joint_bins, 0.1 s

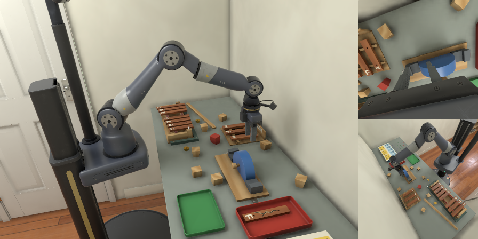R joints 26 54 56 0 70 -13, 584 -255 147, -1 0 -100, -23 -97 1, 45. Torso joints 525. Base. Camera -17 -1040 737, 30 84 -45, 92 -38 -9

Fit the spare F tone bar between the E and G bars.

120 129 126 128 129 136 104 128 128 128 128
